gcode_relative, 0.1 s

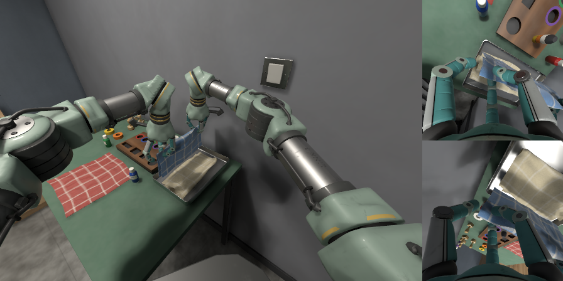R 728 -176 155, 27 -2 -96, -54 82 -17, 19, tips 0 -35 146, 7 2 145, -9 4 146. L 614 -9 151, 15 12 -98, 98 7 16, 23, tips 0 8 146, 35 -21 146, -7 -6 146. Base. Head -19 35. Camera 111 -29 535, 78 -26 -57, -32 -95 0

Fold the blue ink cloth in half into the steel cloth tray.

T1 G91 G1 X-0.6 Y1.3 Z0.0 A0.0 B0.0 C0.0 S4.3
T2 G91 G1 X0.0 Y0.0 Z0.0 A0.0 B0.0 C0.0 S8.5
